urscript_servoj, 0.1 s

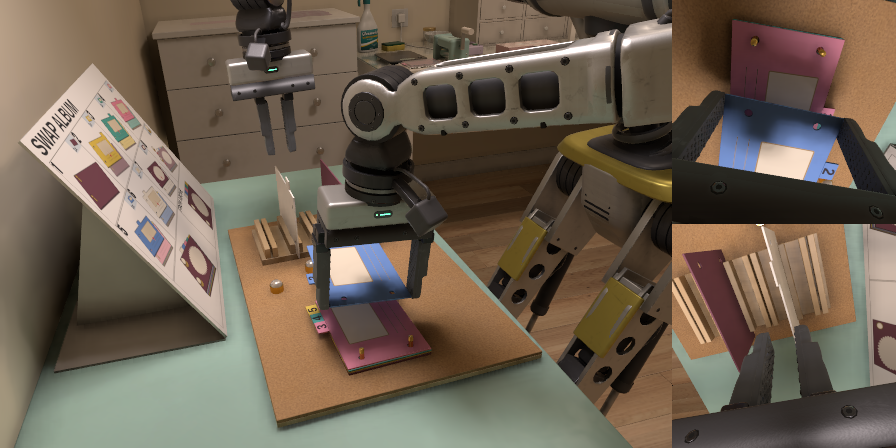R joints 106 9 -116 63 -62 77 -41, 536 -50 164, -4 4 -100, 100 -4 -4, 19. L joints 85 44 -98 91 -95 74 -44, 496 209 70, 7 -5 -100, 100 -4 7, 94. Torso joints 383. Base. Camera 651 676 404, -23 -86 -45, -96 28 -5
servoj([1.8422, 0.1618, -2.0243, 1.0929, -1.0805, 1.3515, -0.7182]) # right
rq_move(211) # right
servoj([1.4871, 0.7693, -1.7084, 1.5950, -1.6607, 1.2949, -0.7703]) # left
rq_move(38) # left
set_torso([0.383])
set_base([0.000, 0.000, 0.0000])

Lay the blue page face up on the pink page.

servoj([1.8481, 0.1788, -2.0452, 1.1358, -1.1295, 1.3196, -0.7442]) # right
servoj([1.4763, 0.7233, -1.7235, 1.5259, -1.6380, 1.3466, -0.7438]) # left
rq_move(49) # left
